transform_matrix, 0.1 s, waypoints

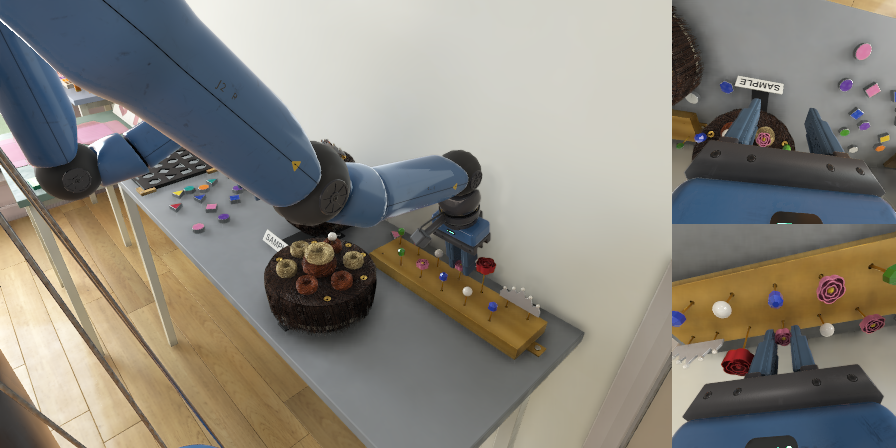R 669 -166 66, 26 1 -97, -6 100 0, 22. L 428 236 147, 7 0 -100, -5 100 0, 63. Camera 59 -595 620, 49 68 -54, 80 -59 -2
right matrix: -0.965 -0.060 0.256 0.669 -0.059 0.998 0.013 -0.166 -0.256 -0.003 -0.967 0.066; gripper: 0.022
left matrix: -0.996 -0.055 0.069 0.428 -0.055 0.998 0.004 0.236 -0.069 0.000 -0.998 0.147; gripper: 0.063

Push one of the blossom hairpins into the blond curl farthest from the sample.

right matrix: -0.965 -0.051 0.256 0.669 -0.049 0.999 0.014 -0.166 -0.257 0.001 -0.966 0.080; gripper: 0.015
left matrix: -0.996 -0.060 0.069 0.428 -0.060 0.998 0.006 0.235 -0.069 0.002 -0.998 0.147
